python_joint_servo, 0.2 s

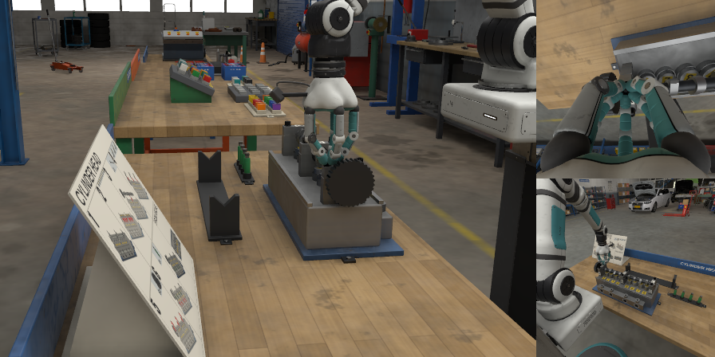R joints -19 24 113 6 44 170, 513 181 192, -2 7 -100, -91 -42 -1, 8, tips 0 -13 147, 12 -3 147, 7 10 146, -7 9 146, -11 -4 146. Torso joints 733. Base. Camera 825 1315 466, -16 -95 -26, -99 17 1
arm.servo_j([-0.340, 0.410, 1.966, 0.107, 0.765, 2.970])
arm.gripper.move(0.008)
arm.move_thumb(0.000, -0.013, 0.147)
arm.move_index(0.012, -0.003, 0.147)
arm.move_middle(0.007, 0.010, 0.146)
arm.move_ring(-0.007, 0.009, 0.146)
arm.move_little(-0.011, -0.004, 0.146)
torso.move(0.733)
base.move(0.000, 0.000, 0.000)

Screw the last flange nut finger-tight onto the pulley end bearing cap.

arm.servo_j([-0.340, 0.410, 1.964, 0.106, 0.768, 2.990])
arm.gripper.move(0.000)
arm.move_thumb(0.000, -0.014, 0.147)
arm.move_index(0.012, -0.003, 0.148)
arm.move_middle(0.007, 0.009, 0.146)
arm.move_ring(-0.006, 0.009, 0.146)
arm.move_little(-0.010, -0.004, 0.146)
